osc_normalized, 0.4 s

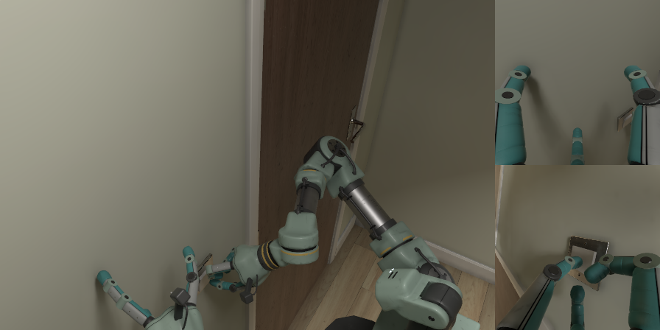R 457 -1 1210, 67 34 -66, 74 -29 61, 10, tips 0 0 147, 17 9 108, -16 9 108. L 447 192 1454, 89 -46 -7, -42 -86 30, 142, tips 0 82 147, 71 -41 147, -71 -41 147. Camera 73 483 2131, 39 -63 -68, -85 -53 0

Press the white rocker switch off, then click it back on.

[0.062, 0.000, -0.001, 0.000, 0.000, 0.000, 0.87, 0.000, 0.000, 0.000, 0.000, 0.000, 0.000, 0.000, 0.000, 0.000, 0.000, 0.000, 0.000, 0.000, 0.000, 0.000, -1.00, 0.000, 0.000, 0.000, 0.000, 0.000, 0.000, 0.000, 0.000, 0.000]
